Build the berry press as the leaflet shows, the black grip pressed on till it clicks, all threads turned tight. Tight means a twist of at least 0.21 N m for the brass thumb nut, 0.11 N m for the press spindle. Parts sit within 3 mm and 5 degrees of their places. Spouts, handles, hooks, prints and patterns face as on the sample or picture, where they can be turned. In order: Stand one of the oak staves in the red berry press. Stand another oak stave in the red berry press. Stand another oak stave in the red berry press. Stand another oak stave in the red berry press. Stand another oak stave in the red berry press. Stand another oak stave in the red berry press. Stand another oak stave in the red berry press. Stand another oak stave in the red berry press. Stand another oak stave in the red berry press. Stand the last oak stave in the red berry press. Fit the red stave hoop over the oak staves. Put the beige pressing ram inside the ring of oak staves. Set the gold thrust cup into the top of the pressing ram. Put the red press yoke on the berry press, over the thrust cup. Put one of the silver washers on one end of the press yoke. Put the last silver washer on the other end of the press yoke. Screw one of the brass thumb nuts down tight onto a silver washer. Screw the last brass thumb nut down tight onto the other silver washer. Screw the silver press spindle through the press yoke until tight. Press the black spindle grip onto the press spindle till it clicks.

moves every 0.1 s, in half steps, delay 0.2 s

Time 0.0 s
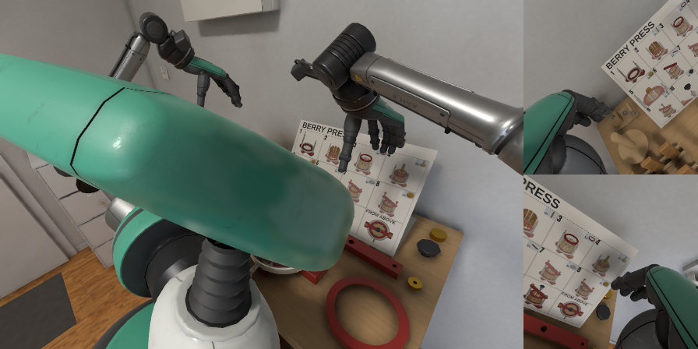C533 R544562353500600500581500559096t515488623i521606624m504606625r487607622l472604602e559537264 L466548405500600500419500441096t515512623i521394624m504394625r487393622l472396602e390557369

hold
R500502500
Re500494498 L500502500e496498502
R500502500e500486496 Le490494503
R500500500e501476492 L500500500e486488503
Re499472492 Le484484503
Re499468490 L500502500e482482500
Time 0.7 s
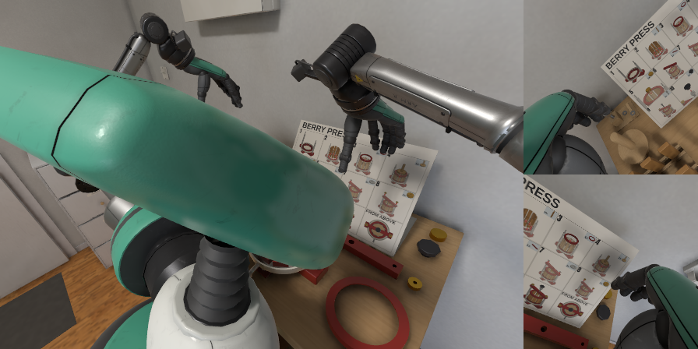C533 R544563353500600500581500559096t515488623i521606624m504606625r487607622l472604602e559535263 L466548405500600500419500441096t515512623i521394624m504394625r487393622l472396602e388556370

Re499466490 L500502502e480478498
Re497464490 Le478474494
Re497466492 L500500500e479470490
R500500498e497468494 Le479470488
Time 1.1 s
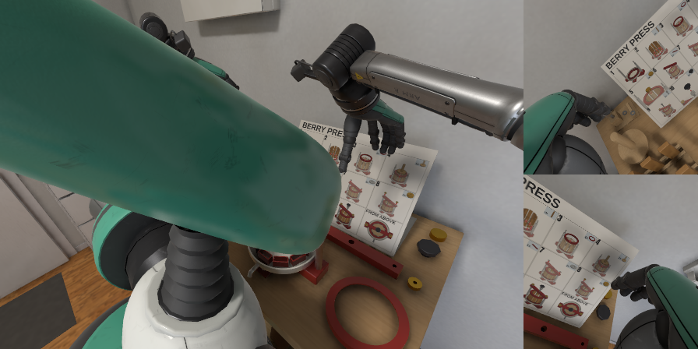C533 R544563353500600500581500559096t515488623i521606624m504606625r487607622l472604602e559528261 L466548405500600500419500441096t515512623i521394624m504394625r487393622l472396602e384552369

R500498498e497472494 L500498500e483472488
Re496478496 L500498500e487476491
R500500500 Le491484493
hold
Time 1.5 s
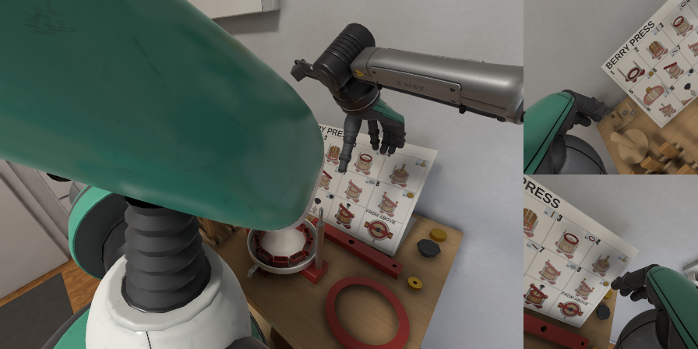C533 R544562353500600500581500559096t515488623i521606624m504606625r487607622l472604602e558522260 L466548405500600500419500441096t515512623i521394624m504394625r487393622l472396602e381546367

hold
hold
hold
hold
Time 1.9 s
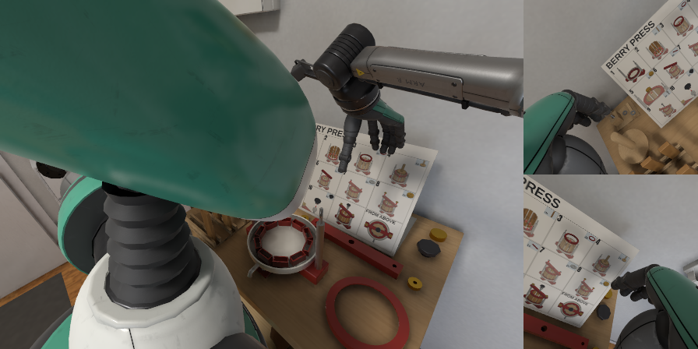C533 R544563353500600500581500559096t515488623i521606624m504606625r487607622l472604602e558521260 L466549405500600500419500441096t515512623i521394624m504394625r487393622l472396602e380545366

hold
B498500505
B492499518
B484497534
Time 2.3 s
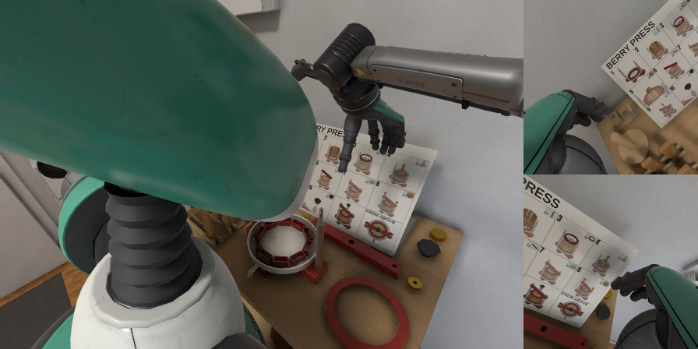C533 R544563354500600500581500559096t515488623i521606624m504606625r487607622l472604602e558521260 L466548405500600500419500441096t515512623i521394624m504394625r487393622l472396602e380545366

B477496550
L491494493 B472495562
B469494571
B467493574
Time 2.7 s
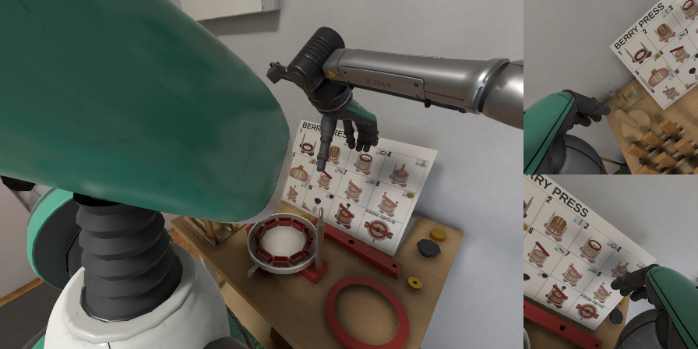C533 R523562359500600500571500571096t515488623i521606624m504606625r487607622l472604602e552521267 L438548398500600500429500429096t515512623i521394624m504394625r487393622l472396602e363545350

B467493574
B469493570
B473494562
B478496550
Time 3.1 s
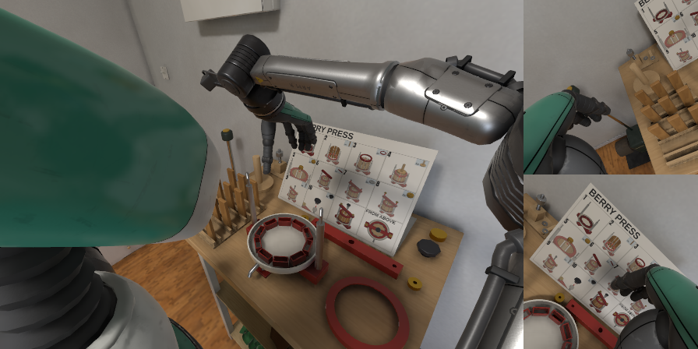C533 R495562360500600500555500584096t515488623i521606624m504606625r487607622l472604602e542521276 L404548381500600500445500417096t515512623i521394624m504394625r487393622l472396602e339545318

B484498535
B492499518
hold
hold
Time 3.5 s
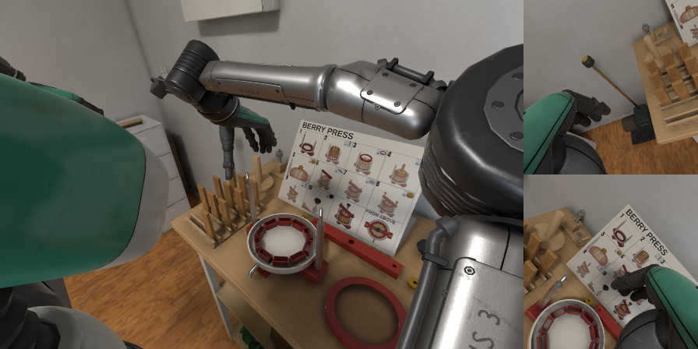C533 R483562358500600500547500588096t515488623i521606624m504606625r487607622l472604602e536521280 L390548372500600500452500412096t515512623i521394624m504394625r487393622l472396602e330545300

hold
hold
hold
hold
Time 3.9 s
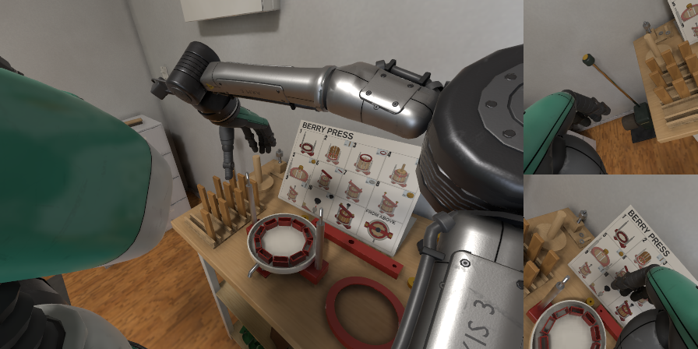C533 R484563359500600500547500588096t515488623i521606624m504606625r487607622l472604602e536521280 L391548373500600500452500412096t515512623i521394624m504394625r487393622l472396602e330545300

Lr500504501
Li501500500m501500500r500524499l501512505
Li502500500m502500500r501557481l504543504
Li502500500r502559455l507562480
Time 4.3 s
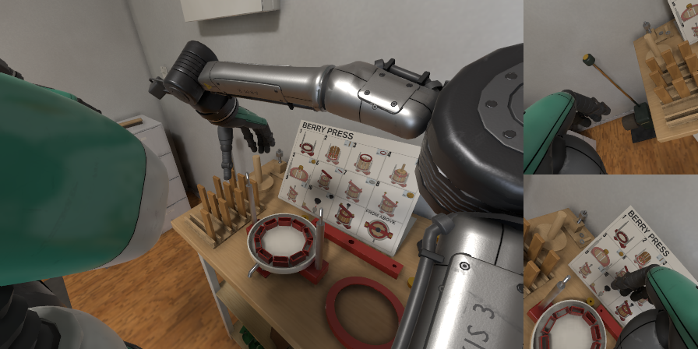C533 R484562359500600500547500588096t515488623i521606624m504606625r487607622l472604602e536521280 L391548372500600500452500412096t515512623i522395624m505394625r487411622l473404606e330545300

Lr503536450l505549456
Lr501510468l502521458
Lr501501489l500501477
Ll501499495
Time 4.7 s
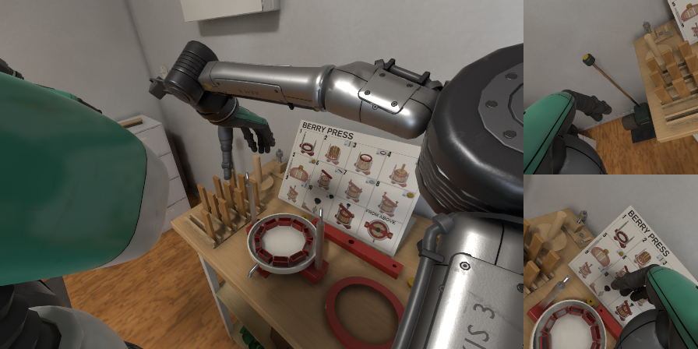C533 R484562359500600500547500588096t515488623i521606624m504606625r487607622l472604602e536521280 L391548372500600500452500412096t515512623i523394624m506394625r490460572l478463568e330545300

Lr500499496l501499497
Rr500497501
Ri501500500m501500500r500476499l501488505 Lr500500498
Ri502500500m502500500r501442481l504457504 Ll500500499
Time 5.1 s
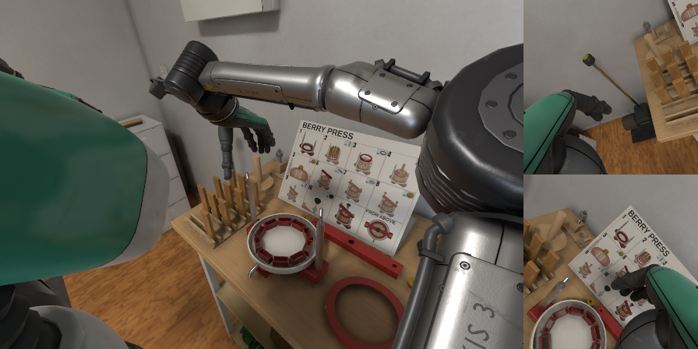C533 R484562359500600500547500588096t515488623i521606624m504606625r487606622l472604602e536521280 L391548372500600500452500412096t515512623i523394624m506394625r490460567l479461561e330545300

Ri502500500r502441455l507438480
Rr502464451l505451456
Rr501490469l503479458
hold
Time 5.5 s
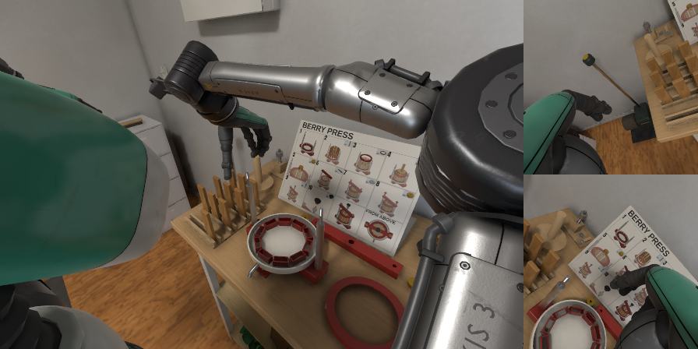C533 R484562359500600500547500588096t515488623i523605624m506606625r489541581l478540584e536521280 L391548372500600500452500412096t515512623i523394624m506394625r490460567l479461560e330545300

Rr501500498
R506500499r501500498l501500498 L504498500t500496501i500507501m500504500
R527498492l501500498 L512492501t500491501i500512501m500509500
R553496487r500500498 L526492502500502500500t500489501i501514501m500512500
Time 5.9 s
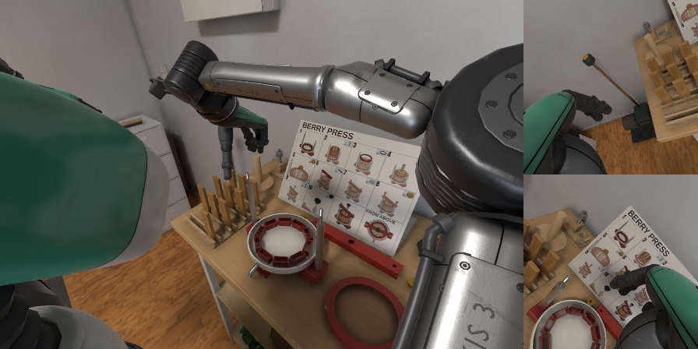C533 R485562359500600500547500588096t515488623i523606624m506606625r490539570l479538562e537521280 L392548372500600500452500412096t515510624i523399625m506396625r490460567l479461560e330545300

R582498481r500500498l500501499 L546504506502506498500t500487500i501512500m500512500
R601502475 L559524509502506498500t500488500i500511500m500512500
R611506472r500500498l500501499 L567544512502508498500t500488500i500511500m500512500
R613506472 L569556512502508498500t500487500i500511500m501512500
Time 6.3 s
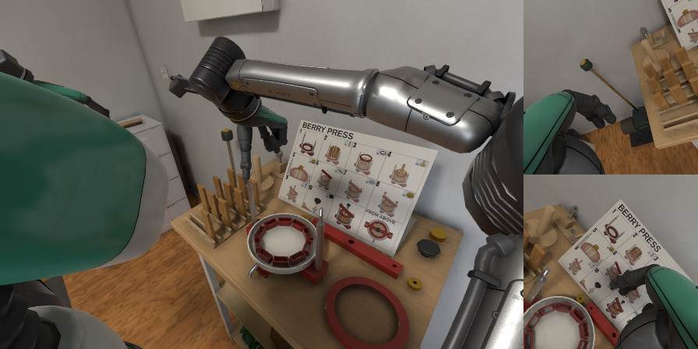C533 R502563355500600500547500588096t515488623i523606624m506606625r490539568l479539560e547524272 L401551374501600501449501414065t515494624i524416626m506412625r490460567l479461560e332545306

R613506474r500501499e554528433 L567562512504510496500t500488500i500512500m501512500
R609506474e546528434 L563564512504510496500t500490500i500511500m500512500
R601506475e538526439 L561566510504510496500t500491500i500506500m500510500
R593510476500502500500 L561568510504510496500t500498500i500504500m500505500
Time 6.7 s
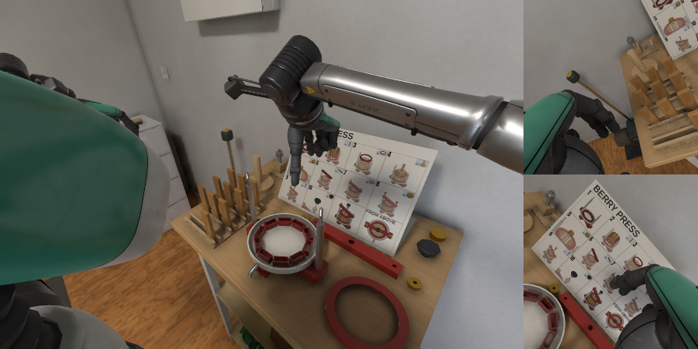C533 R522564350500600500547500588096t515488623i523606624m506606625r490540566l479539560e558530259 L413562376502600502444503417039t515481624i524429626m507426625r490460567l479461560e333548312

R595512474 L561568510504510496500t500497500m500503500
R601518471 L559570509504510498500t500500499
R607520470 L557570509504510496500t501490498i499505498m500505498r500499498l500500499
R605522469 L558570507504510496500t500497500i500500499m500501500r500500499l501500500
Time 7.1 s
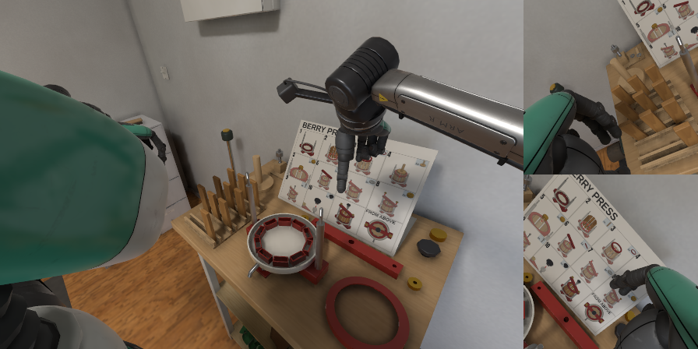C533 R544567344499600500548500588096t515488623i523606624m506606625r490540566l479539560e565537247 L427578378504600505438507422029t515477624i524433626m506432625r490460567l479461560e335553320

R593520472 L556572507504510496500t500494499i500503499m500503499r500500499l500500499
R574518479 L554572505504508496500t499503501i500497501m500498501l501500500
R552514485 L550572503504508498500i500498501r500500501l500500501
R533510491 L544566502504508498500t500503501l500500501
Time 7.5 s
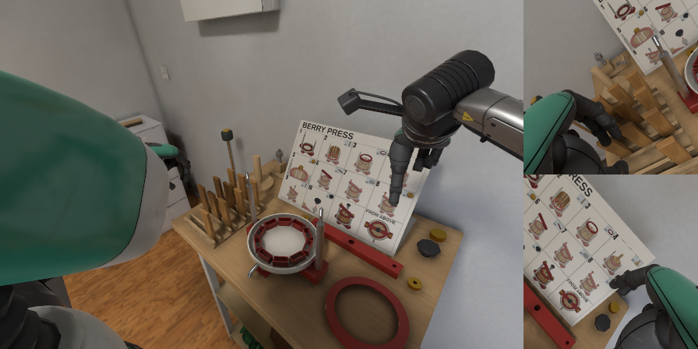C533 R562571338499600500548500588096t515488623i523606624m506606625r490540566l479539560e568544237 L439592379507599507433510427024t515472624i523434625m506434625r490460565l479461559e339562328

L536558499502506498500
L526546498502504498500
L516534497
L508520499
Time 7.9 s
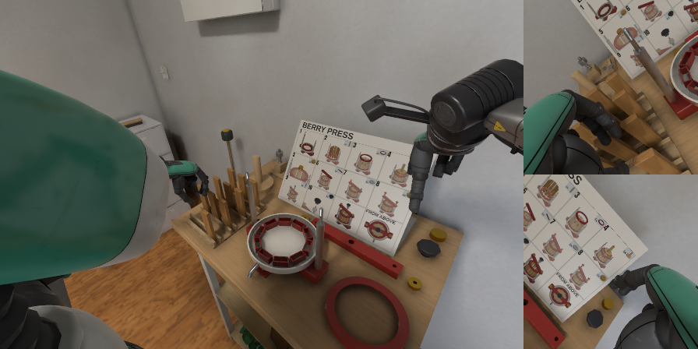C533 R565572338499600500548500588096t515488623i523606624m506606625r490540566l479539560e569546235 L445603379508599508430511430027t515474624i523433625m506432625r490460566l479461560e343571333

hold
L500502500
hold
hold
